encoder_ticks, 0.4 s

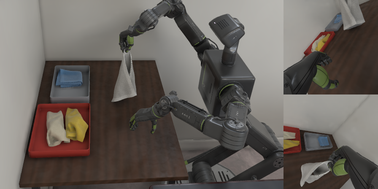R joints 140 18 -110 84 -81 103 -82, 490 -121 1121, 0 -2 -100, 70 -71 1, 0, tips 16 47 120, 21 59 125, 4 56 124, -12 53 122, -28 55 109. L joints 124 67 -118 125 86 -49 30, 431 201 902, 0 -6 -100, -85 52 -3, 64, tips 15 -7 124, 21 -86 125, 4 -86 125, -13 -87 121, -28 -89 109. Torso joints 286. Base. Camera 647 1441 1935, -13 -82 -56, -99 12 6
3642,2252,800,2998,1129,3221,1116,0,16,47,120,21,59,125,4,56,124,-12,53,122,-28,55,109,3455,2812,700,3469,3029,1491,2386,64,15,-7,124,21,-86,125,4,-86,125,-13,-87,121,-28,-89,109,286,0,0,2048

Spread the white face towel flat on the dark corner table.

3658,2170,778,2943,1178,3200,1129,0,19,70,108,20,42,118,4,49,121,-12,53,122,-28,55,109,3454,2811,700,3469,3028,1491,2387,64,15,-7,124,21,-86,125,4,-86,125,-13,-87,121,-27,-88,110,286,0,0,2048
